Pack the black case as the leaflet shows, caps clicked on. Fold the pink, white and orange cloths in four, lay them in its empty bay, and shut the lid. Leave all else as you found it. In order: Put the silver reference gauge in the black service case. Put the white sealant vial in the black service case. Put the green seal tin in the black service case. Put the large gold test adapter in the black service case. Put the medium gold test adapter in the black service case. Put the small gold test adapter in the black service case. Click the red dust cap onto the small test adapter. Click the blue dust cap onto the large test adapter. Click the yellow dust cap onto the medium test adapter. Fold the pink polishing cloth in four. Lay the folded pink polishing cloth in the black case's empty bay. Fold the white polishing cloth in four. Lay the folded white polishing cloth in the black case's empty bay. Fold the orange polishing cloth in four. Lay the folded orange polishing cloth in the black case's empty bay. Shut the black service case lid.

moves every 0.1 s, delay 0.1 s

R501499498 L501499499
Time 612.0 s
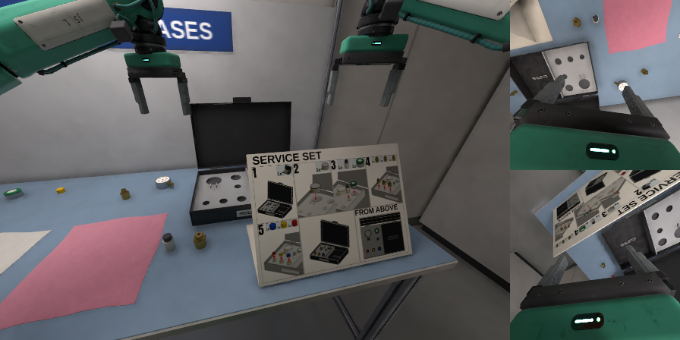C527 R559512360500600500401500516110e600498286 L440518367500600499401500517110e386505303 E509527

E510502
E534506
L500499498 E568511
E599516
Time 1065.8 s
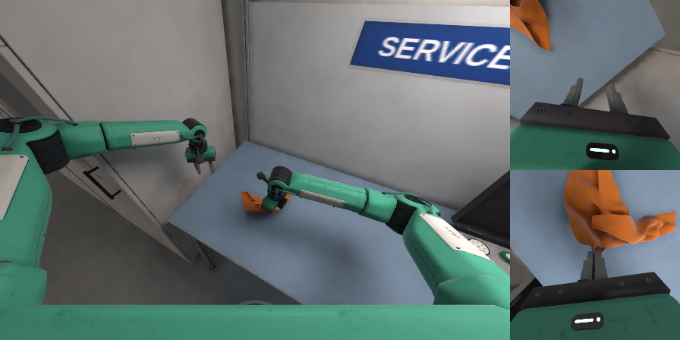C546 R515661346491599507562500578002e607607309 L447642383500600499401500487045e385555320 E500546

R500500499504498506500 L530514502501498500495
R500499499505498506500 L529514503
R501499499505498506500 L530514502500499500500
R500499498505498507500 L530514502500498500500e530510513
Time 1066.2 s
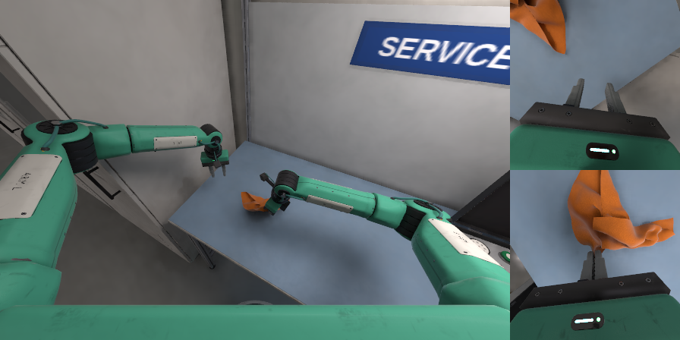C546 R515661346483598513560500580002e611608306 L459648384500600500401500485040e393558324 E500546

R500499499505498506500 L529514502501498500496e530509512
R500499499504498505500 L526511502
R500499499503499504500 L521509501
R499499499502499503500 L514507500500499500500
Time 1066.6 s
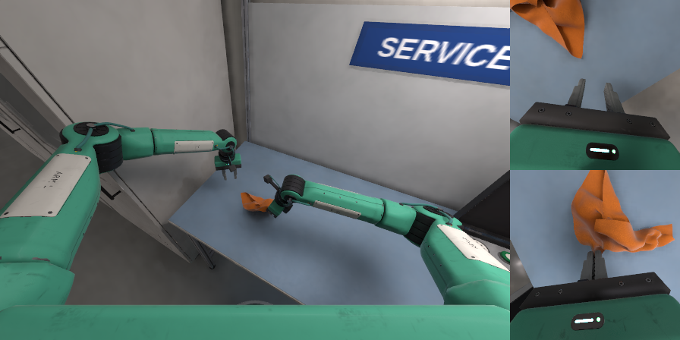C546 R515662346474595518558500582002e615609302 L471654385500600500401500483036e404562328 E500546

R499499499501499502500 L507503500
R500499499501500501500 L502500500
hold
hold
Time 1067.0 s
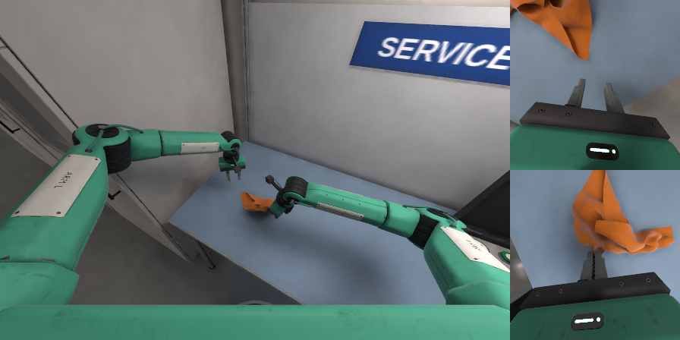C546 R515662346471594520557500582002e617609300 L474656386500600500402500482036e408564330 E500546

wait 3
L499499499
hold
hold
L500499498500498500500
L500500498500496500500
L501501497500492500500
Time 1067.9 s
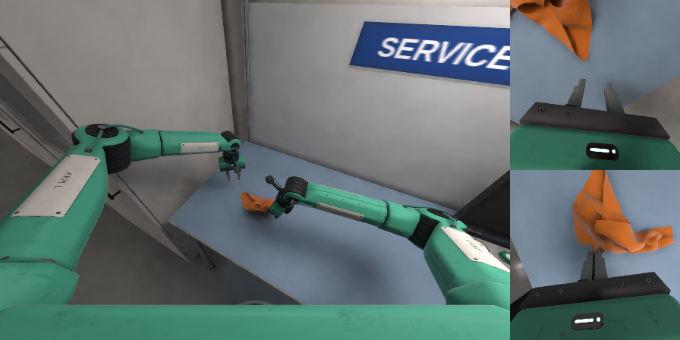C546 R515662346472594520557500582002e617609300 L474656386500600500402500480036e408564330 E500546

L502501496500489500503
L503502495501486500500
L504502495501484500500
L504502495500483499500
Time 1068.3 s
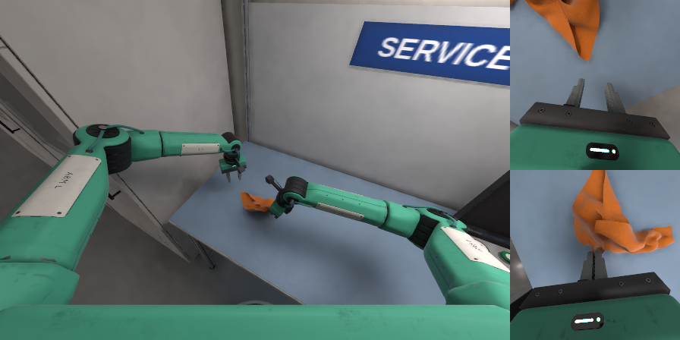C546 R515662346472594520557500582002e617609300 L475657384500600500407500462039e408565330 E500546

L504502495500483499500
L503503494500483500500
L504503494500484500503
L504502495500484500500
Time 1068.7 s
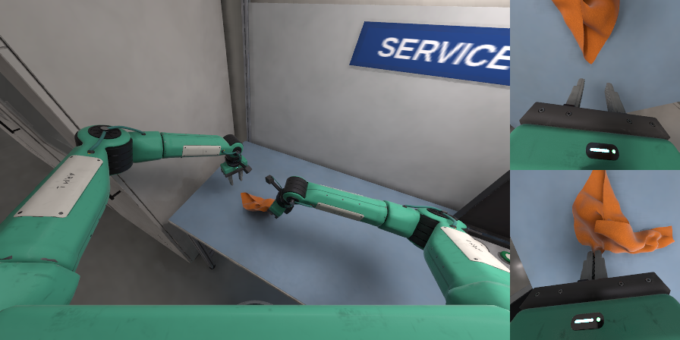C546 R515662346472594520557500582002e617609300 L476658383500600500419500442039e409565330 E500546

L504502495500483500500
L503502494500483500500
L503502494501484500503e505500502
L503502495501484500500e504499501
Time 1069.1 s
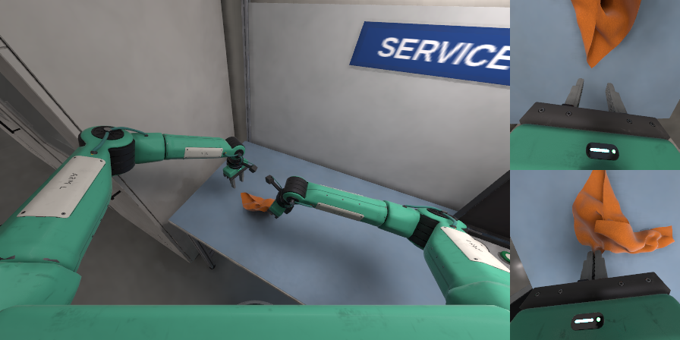C546 R515662346472594520557500582002e617609300 L478660381500600500438500421045e410565330 E500546

L504502495500483499500e504502501
R499499499 L504502495500483499500
L503503495500484500503
L503502495500484500500
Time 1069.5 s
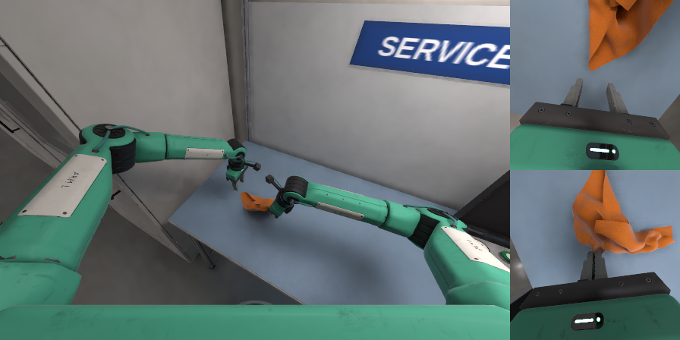C546 R515661346472594520557500582002e617609300 L480661379500600500458500409045e411565330 E500546

L503503495500483500500
L503503495500483500500
L503504495500484500500
L504507494501484500500
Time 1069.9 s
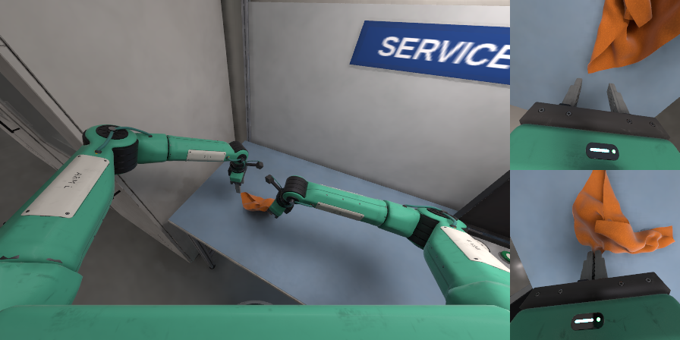C546 R515661346472594520557500582002e617609300 L481662377500600500485500401048e412566331 E500546

L506512494501483500500
L506516494500484499500
L505520495500486499500
L503522496500491500500
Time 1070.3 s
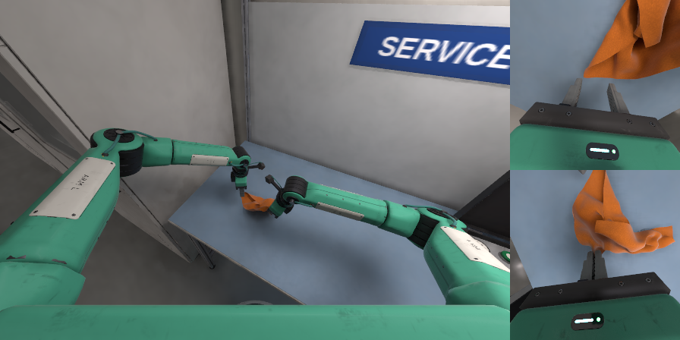C546 R515661346472594520557500582002e617609300 L484668376500600500507500400048e414569331 E500546

L501521498
L500515498
L500509499
L499504499
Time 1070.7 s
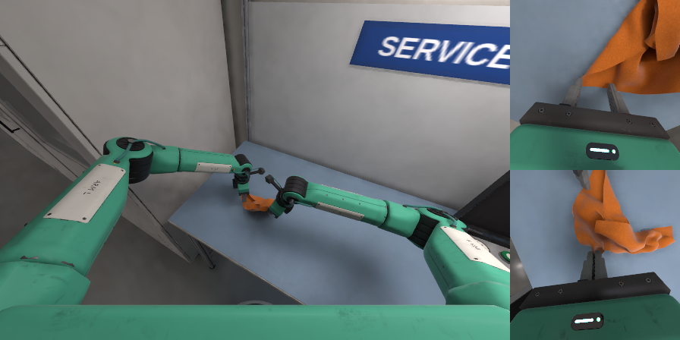C546 R515661346472594520557500582002e617609300 L485677375500600500515500401048e417575330 E500546

hold
hold
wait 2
L500500499
L500502499
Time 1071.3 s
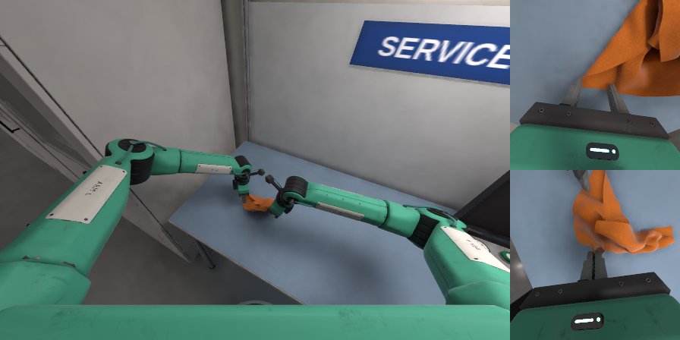C546 R515661346472594520557500582002e617609300 L485678375500600500515500401048e417576330 E500546

L500503499
L499502499
L499502499
L499503499
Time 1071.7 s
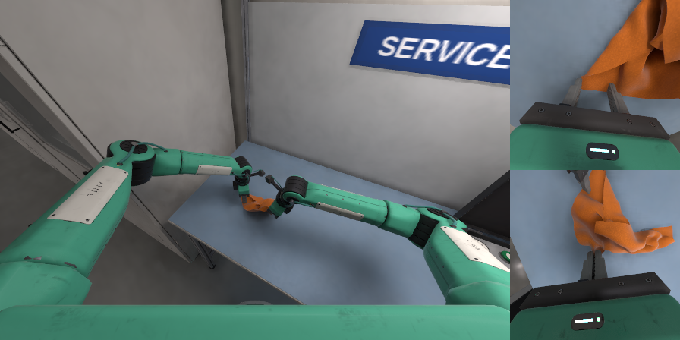C546 R515661346472594520557500582002e617609300 L485679375500600500515500401048e417576330 E500546

L500503499
L500503499500500500495
hold
hold
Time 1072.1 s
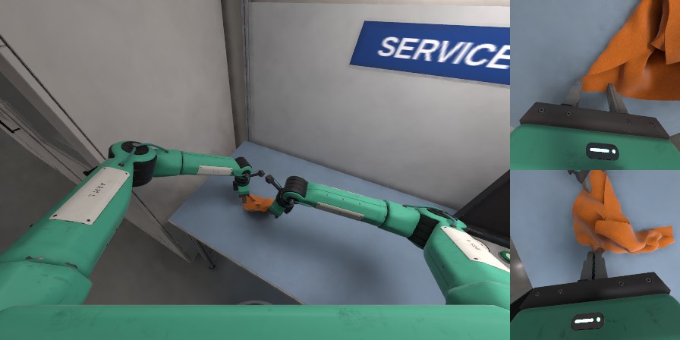C546 R515661346472594520557500582002e617609301 L485680375500600500515500401044e418577331 E500546

hold
L499503498501500500494
hold
L499503499500500500495
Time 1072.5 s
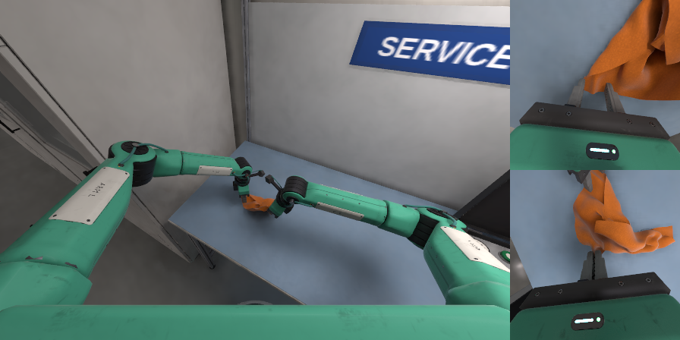C546 R515661346472594520557500582002e617609301 L485680375500600500515500401038e418577331 E500546

hold
L499503499501500500494
hold
L499503498500500500494
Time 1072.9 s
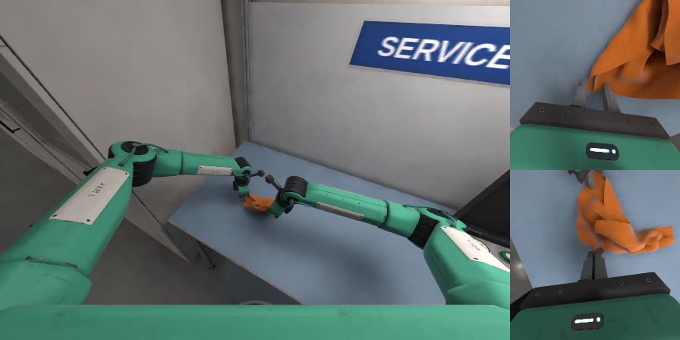C546 R515661346471594520557500582002e617609301 L485680375500600500515500401027e417577331 E500546

hold
L499503499500500500495
hold
L499502498501500500493
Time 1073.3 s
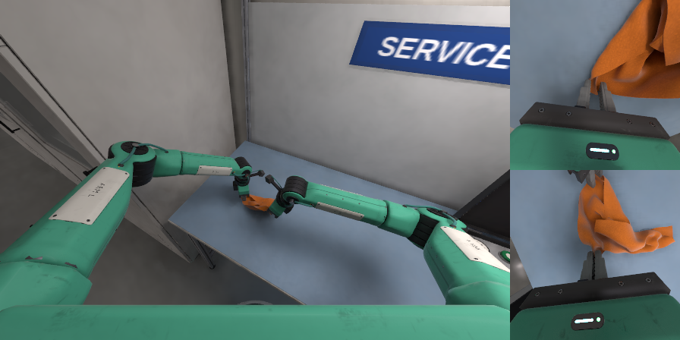C546 R515661346471594520557500582002e617609301 L485680375501600500515500401017e417577331 E500546

L499503498
L499503499500500501497
hold
L499503498500500500495
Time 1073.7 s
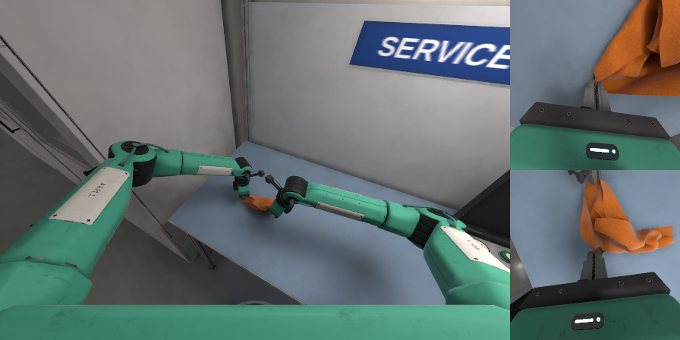C546 R515661346472594520557500582002e617609301 L485680375500600500515500401004e418577331 E500546

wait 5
L499502498
hold
hold
R500497500 L498498498500499500500
R501494500499500499500 L498493497500497500500
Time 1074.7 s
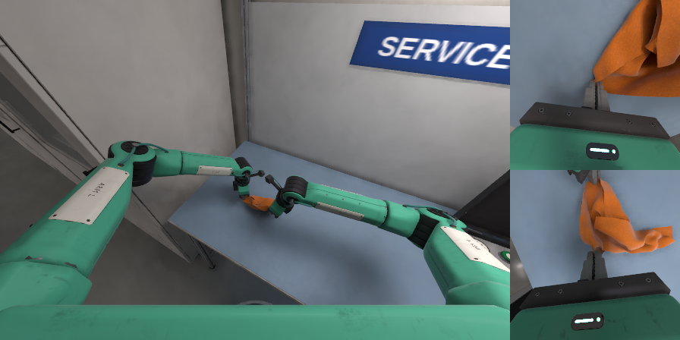C546 R515661346472594520557500582002e617609301 L485680375500600500516500401002e417577330 E500546

R502488500499499498500 L497484497500493500500
R502483500499499497500 L496474497500490500500
R503479500498499497500 L496467497500487500500
R503477501497499496500 L496464496500486500500
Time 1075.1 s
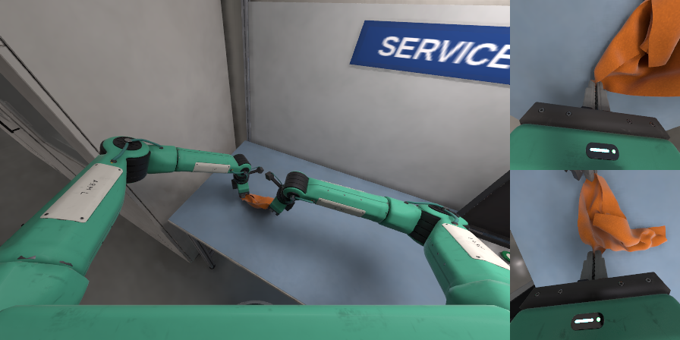C546 R516657346474595518557500582002e617606302 L484674374500600500525500403002e414573330 E500546

R504477502497499496500 L495463496499485500500
R503477502498498496500 L495463496499485500500
R503476502498496497500 L494464495500485500500
R502476503499493498500 L495464494500485500500e490478498
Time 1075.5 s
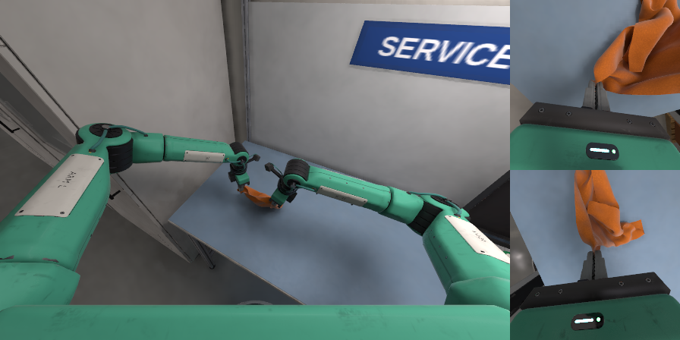C546 R518646348479597514554500584002e616600307 L481656373500600500548500412002e407561329 E500546

R502476503499492498500 L495466493500484500500e492478497
R502476503499492497500 L496468493500484500500
R502476504499491497500 L495471492499485500500
R501476505500491498500 L495472492499485500500
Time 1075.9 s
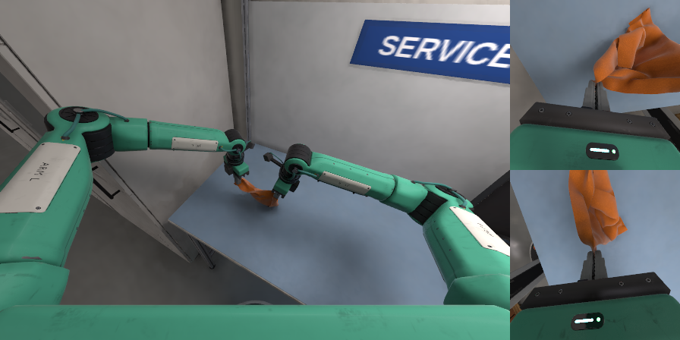C546 R519634350481598510543499590002e615593311 L479641370500600500568500426002e402550328 E500546

R501477504500491498500 L495473490500484500500
R502477503499491498500 L495473489500484500500
R502476503499492498500 L495473489500484500500
R502476504499492498500 L495473490500484500500
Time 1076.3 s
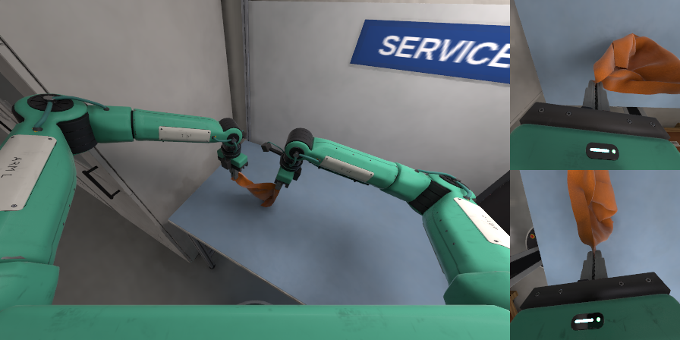C546 R520625352483598506531499595002e614587315 L477629366500600500583500445002e398543325 E500546

R502477504499491498500 L495473490500485500500
R502477503500491498500 L495473490500485500500e495483495
R502476503500491498500 L495473490500484500500
R502476504499491497500 L495473489500484500500
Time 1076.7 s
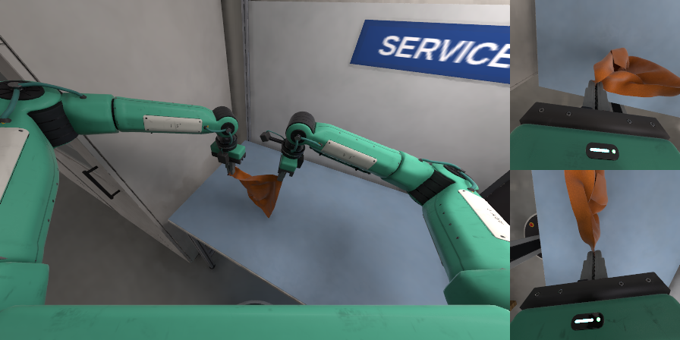C546 R521615354485599504518499598002e612581317 L475618362500600500594500466002e394536322 E500546

R502477504499492497500 L495473489500484500500
R502476504499492498500 L496473490500484500500
R502478503500492498500 L496476491499486500500
R502482502500493498500e497483505 L497479492499488500500
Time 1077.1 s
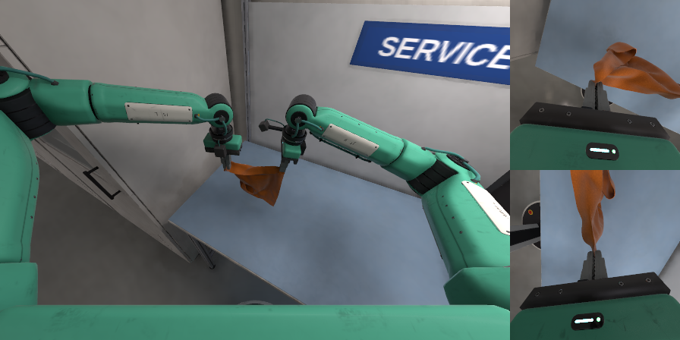C546 R522606356488599501507500600002e611577320 L474608359500600500599500487002e391531319 E500546

R501487501500495499500e501480503 L497485494500492500500
R501492500e500486502 L498491495500495500500
R501496499500499500500e499495501 L499496497
Re498499501
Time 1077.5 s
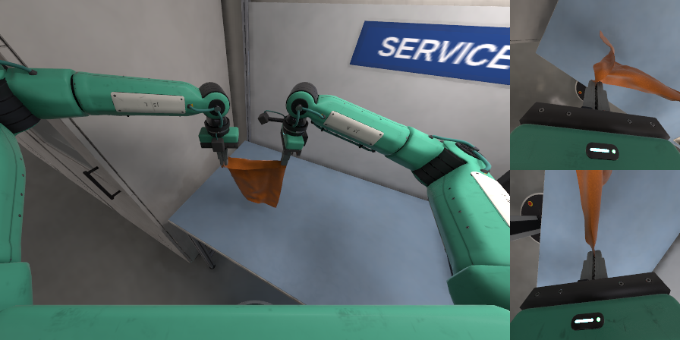C546 R523601357490600500499500600002e611569321 L472601356500600499600500501002e390528317 E500546

hold
hold
hold
hold
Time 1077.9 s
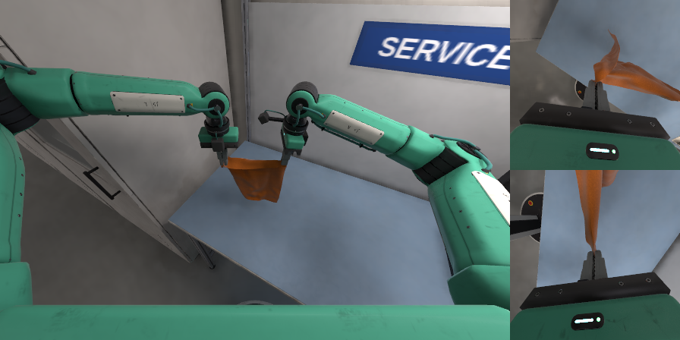C546 R523601357490600500499500600002e611569321 L472602356500600499600500501002e389528317 E500546

R500499499
hold
hold
hold
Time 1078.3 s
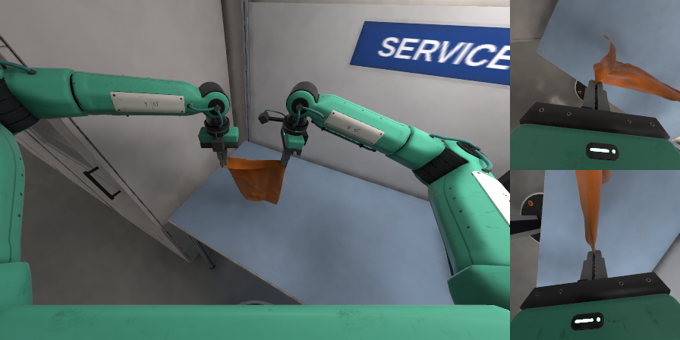C546 R523601357490600500499500600002e611569321 L472602356500600499600500501002e390528317 E500546

hold
hold
hold
hold
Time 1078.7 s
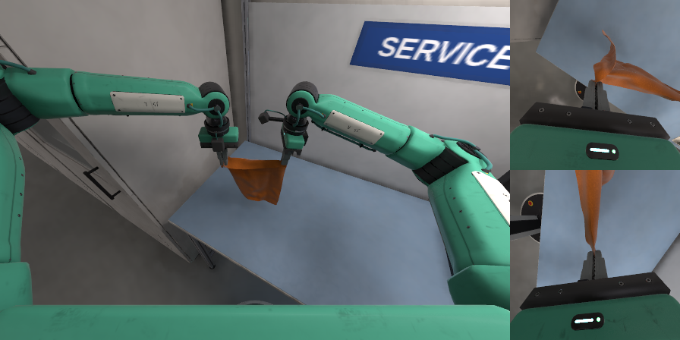C546 R523601357490600500499500600002e611569321 L472602356500600499600500501002e390528317 E500546

hold
hold
hold
hold
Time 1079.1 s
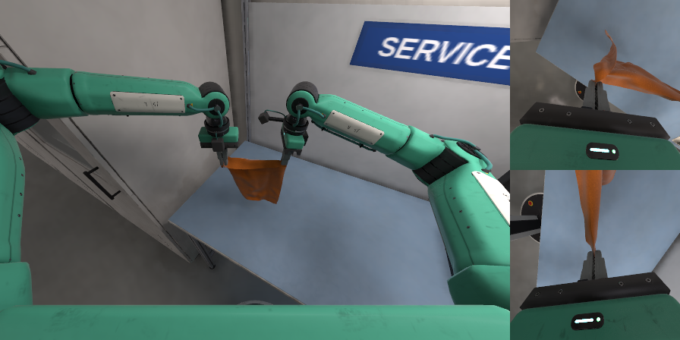C546 R523601357490600500499500600002e611569321 L472602356500600499600500501002e390528317 E500546

B499499497
B495496487
B489491473
B483486459
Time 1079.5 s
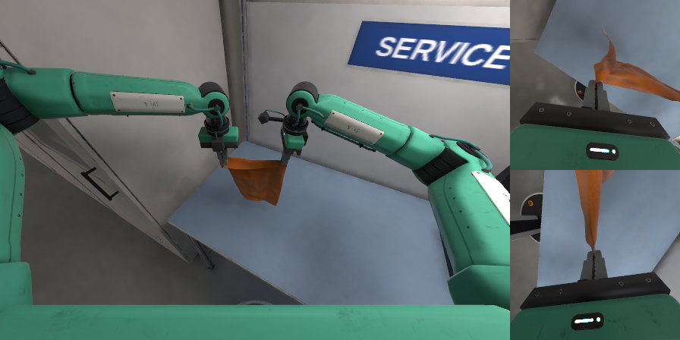C546 R523601357491600500499500600002e614569318 L473602356501600499600499501002e393528317 E500546

B478482447
L505497497 B474479438
B471477432
B470477430
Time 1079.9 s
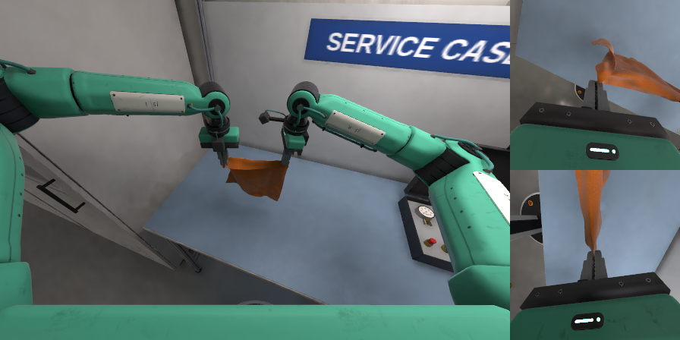C546 R523601356490600500499500600002e611569320 L473601356500600499600500501002e390527316 E500546

B471478431
B473479435
B477481443
B481485455
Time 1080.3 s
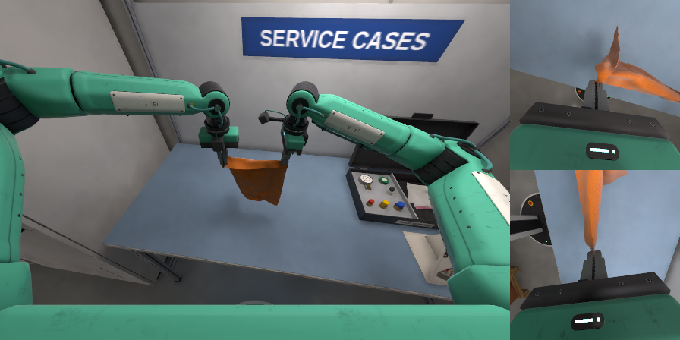C546 R522601357490599500499500600002e610569321 L472601356500600499600500501002e389528317 E500546

B487490469
B494494484
hold
hold
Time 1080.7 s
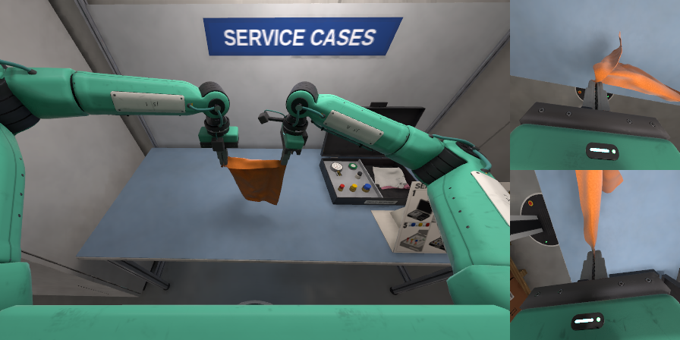C546 R522601358490599500499500600002e609569322 L472601357500600500600500501002e388528318 E500546

hold
hold
hold
hold
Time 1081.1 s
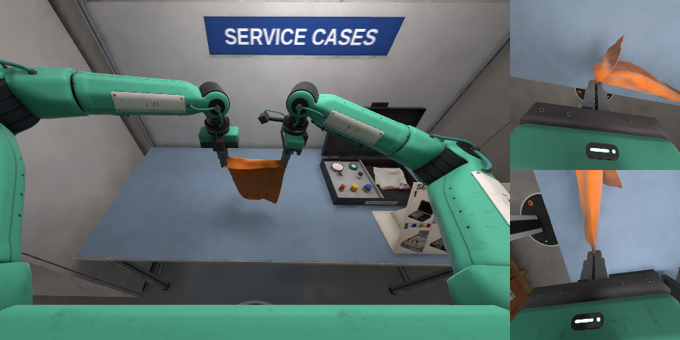C546 R523601357490600500499500600002e611569321 L472601356500600499600500501002e390528317 E500546

hold
hold
hold
hold
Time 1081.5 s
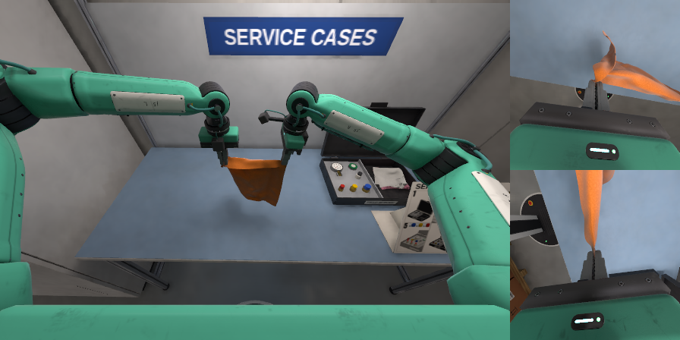C546 R523601357490600500499500600002e611569321 L472601356500600499600500501002e390528317 E500546

hold
hold
hold
hold
